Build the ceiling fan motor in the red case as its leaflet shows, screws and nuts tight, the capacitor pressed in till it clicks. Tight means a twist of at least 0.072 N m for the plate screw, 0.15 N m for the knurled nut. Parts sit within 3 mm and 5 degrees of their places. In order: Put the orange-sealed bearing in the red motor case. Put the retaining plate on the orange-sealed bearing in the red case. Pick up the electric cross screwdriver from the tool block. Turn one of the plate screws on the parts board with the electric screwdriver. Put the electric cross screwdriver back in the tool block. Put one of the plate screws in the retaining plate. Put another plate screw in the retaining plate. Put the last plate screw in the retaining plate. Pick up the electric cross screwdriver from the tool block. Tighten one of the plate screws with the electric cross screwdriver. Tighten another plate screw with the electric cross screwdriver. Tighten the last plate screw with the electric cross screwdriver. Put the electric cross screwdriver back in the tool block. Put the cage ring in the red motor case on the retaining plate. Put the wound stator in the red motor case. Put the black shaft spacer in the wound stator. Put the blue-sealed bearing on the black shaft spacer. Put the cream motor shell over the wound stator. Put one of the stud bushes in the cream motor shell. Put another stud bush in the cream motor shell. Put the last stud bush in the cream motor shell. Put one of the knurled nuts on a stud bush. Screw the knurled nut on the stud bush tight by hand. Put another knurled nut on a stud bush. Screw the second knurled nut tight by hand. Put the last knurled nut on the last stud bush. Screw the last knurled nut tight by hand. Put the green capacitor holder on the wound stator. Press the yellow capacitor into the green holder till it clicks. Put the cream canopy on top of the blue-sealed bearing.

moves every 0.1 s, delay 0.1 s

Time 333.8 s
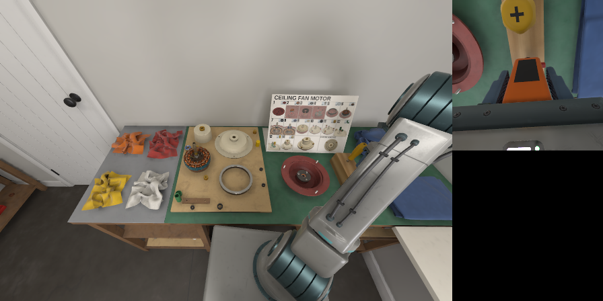C550 R641642349500600501600500494056e580539304

R500478500
R500469500
R500460501
R499456502
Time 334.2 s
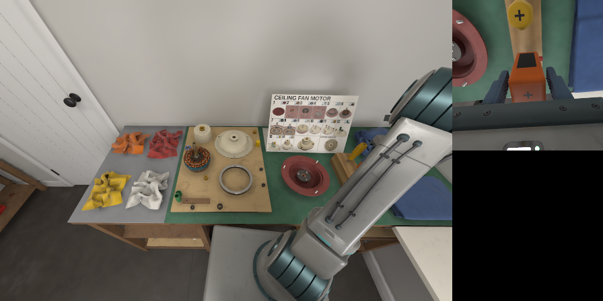C550 R641631349501600501600500494056e578536302

R495454501
R487458500
R474476499
R462496499
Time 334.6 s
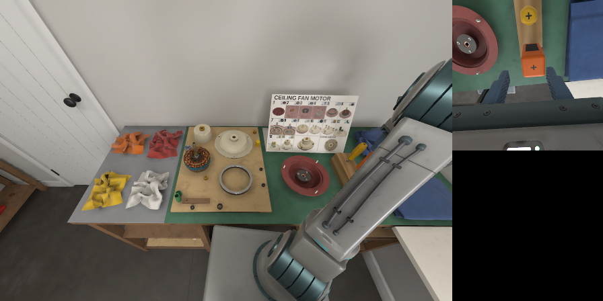C550 R638613350501600502600499494056e572531297

R456509500
R455513501500500500503
R454515499
R454516497500499501491
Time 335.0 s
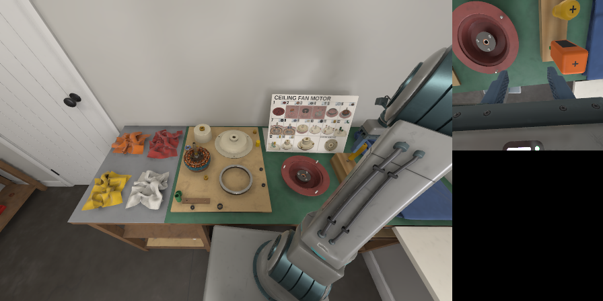C550 R619617349501600502600499494059e562526292

R456516498
R457516501500499500489
R456515503
R454513503500500500496
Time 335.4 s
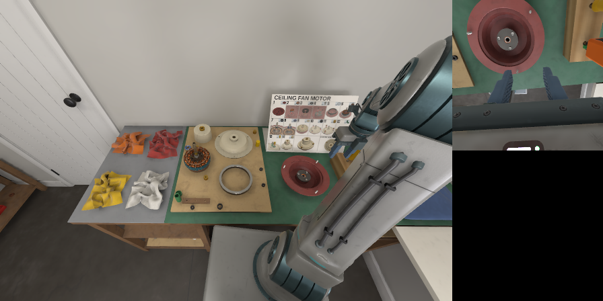C550 R600624349501600502600499495046e554523288

R453514502
R454516502500499501496
R456516502
R456515501500499500495
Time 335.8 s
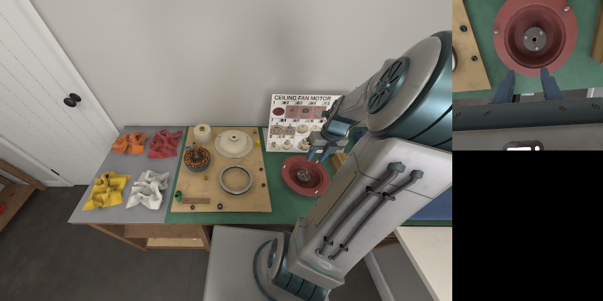C550 R581630350501600502600499495038e549521285

R455516500
R454517501500500500496
R455519502500500501500
R456519503500499501497
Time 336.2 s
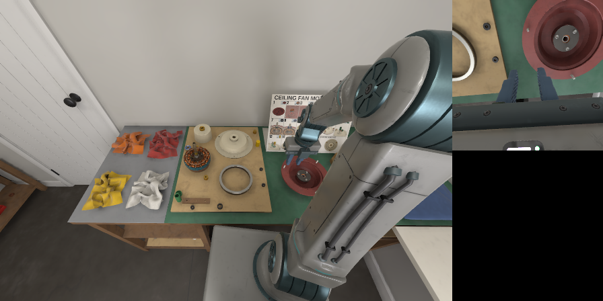C550 R561637351501600502600499496029e545521285

R457519504
R458520504
R459521502
R460522501
